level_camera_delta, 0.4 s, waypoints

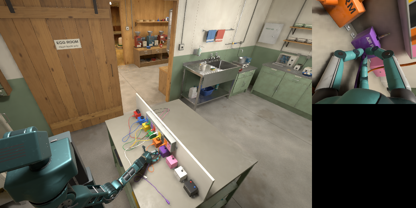R 55 1054 790, 84 23 49, 53 -49 -69, 6, tips 0 -10 150, 11 6 150, -10 6 150. Base. Camera 1943, 2 56 83, 100 -3 0

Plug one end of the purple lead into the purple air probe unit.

R508500504500500500527t500527481i465480469m536479467 B500500500
